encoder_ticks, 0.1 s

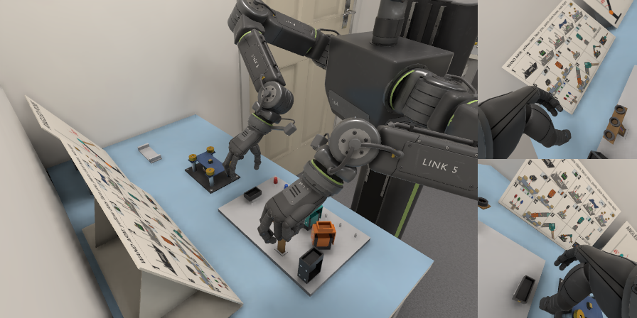R joints 118 6 -118 111 67 -62 105, 461 68 89, 0 -1 -100, 99 17 0, 58, tips 12 4 104, 20 74 106, 5 74 105, -8 34 56, -18 32 50. L joints 105 83 -96 123 72 -68 43, 473 339 149, 0 0 -100, -100 0 0, 32, tips 13 -17 105, 20 -62 105, 5 -62 105, -9 -34 56, -18 -33 50. Torso joints 567. Base. Camera 634 656 557, -21 -79 -57, -96 29 -4
3388,2117,704,3315,2811,1345,3239,58,12,4,104,20,74,106,5,74,105,-8,34,56,-18,32,50,3241,2997,958,3444,2866,1269,2537,32,13,-17,105,20,-62,105,5,-62,105,-9,-34,56,-18,-33,50,567,0,0,2048

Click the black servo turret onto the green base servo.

3360,2123,711,3332,2766,1395,3177,58,12,4,104,20,74,106,5,74,105,-8,34,56,-18,32,49,3240,2996,957,3445,2865,1270,2538,32,13,-17,105,20,-61,105,6,-62,105,-9,-34,56,-17,-33,50,568,0,0,2048
